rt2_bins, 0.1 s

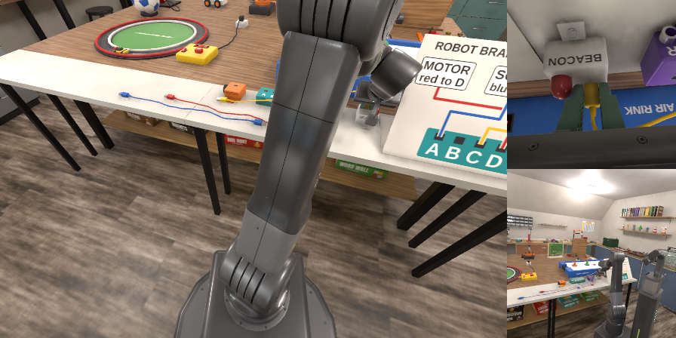R 550 -332 55, 63 -18 -75, 28 96 1, 16. Base. Camera -91 2 457, 66 3 -75, 4 -100 0

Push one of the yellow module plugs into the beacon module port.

0 128 128 128 129 128 128 183 128 128 128
